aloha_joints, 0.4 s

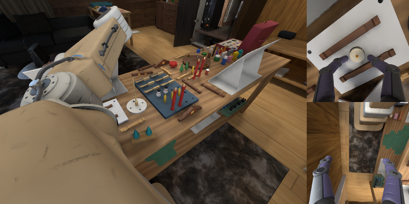R joints 147 16 -120 99 -70 50 77, 367 -177 304, 0 0 -100, 0 100 0, 126, tips 0 -74 146, 0 74 147. L joints 110 43 103 133 65 -14 -116, 62 556 32, 6 11 -99, 84 -54 -1, 48, tips 0 32 146, 0 -32 147. Torso joints 439. Base. Head 55 45. Camera 72 69 536, 40 58 -71, 82 -57 0
[1.915, 0.746, 1.801, 2.321, 1.140, -0.237, -2.020, 0.38, 0.000, 0.032, 0.146, 0.000, -0.032, 0.147, 2.574, 0.271, -2.096, 1.721, -1.230, 0.877, 1.352, 1.00, 0.000, -0.074, 0.146, 0.000, 0.074, 0.147, 0.439, 0.000, 0.000, 0.000, 0.961, 0.786]

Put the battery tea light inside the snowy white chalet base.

[1.960, 0.673, 1.698, 2.375, 1.173, -0.168, -1.990, 0.25, 0.000, 0.023, 0.144, 0.000, -0.018, 0.144, 2.574, 0.272, -2.097, 1.721, -1.230, 0.877, 1.351, 1.00, 0.000, -0.074, 0.146, 0.000, 0.074, 0.147, 0.439, 0.000, 0.000, 0.000, 0.960, 0.786]
